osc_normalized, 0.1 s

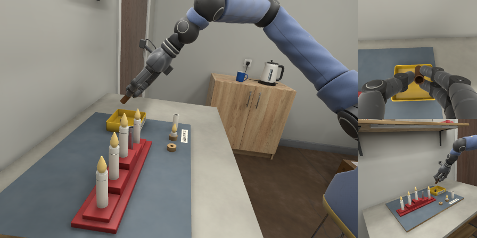R 867 -297 990, 60 -4 -80, -13 -99 -6, 8, tips 0 -16 176, 15 14 178, -15 14 178. Camera 738 411 1198, -5 -92 -38, -99 1 12

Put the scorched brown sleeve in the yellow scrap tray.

[0.006, -0.018, -0.051, -0.033, -0.021, 0.031, 1.00, 0.000, 0.000, 0.000, 0.000, 0.000, 0.000, 0.000, 0.000, 0.000]
